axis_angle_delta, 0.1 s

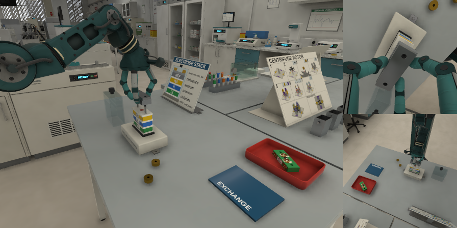R 529 183 169, 2 1 -100, -100 -7 -2, 40, tips 0 -32 152, 23 13 151, -23 13 151. Base. Camera 328 -419 385, 44 80 -41, 88 -48 0

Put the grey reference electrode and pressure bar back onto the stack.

position: 0.0 0.0 0.0; gripper: 2.5; thumb: 0.0 1.6 -0.6; index: -0.3 -1.1 -0.3; middle: 0.3 -1.0 -0.2
base: 0.0 0.0 0.0
